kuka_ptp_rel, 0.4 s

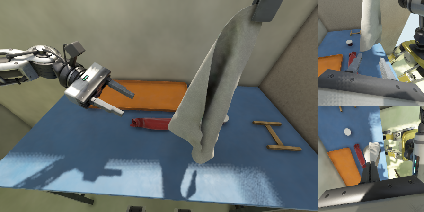R joints 136 32 -85 97 135 -112 -14, 309 -113 441, 0 0 -100, -100 1 0, 2. L joints 104 66 -108 115 -24 55 -94, 352 107 234, -20 -88 -44, -93 31 -20, 50. Torso joints 384. Base. Camera 121 3 459, 70 3 -71, 4 -100 0

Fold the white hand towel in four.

R: PTP_REL {A1 -0.02, A2 0.59, A3 0.11, A4 0.01, A5 -0.08, A6 -0.47, A7 -0.36}
R: GRIP(0.2)
L: PTP_REL {A1 -8.93, A2 -0.83, A3 0.42, A4 -2.68, A5 9.33, A6 -2.70, A7 -2.91}
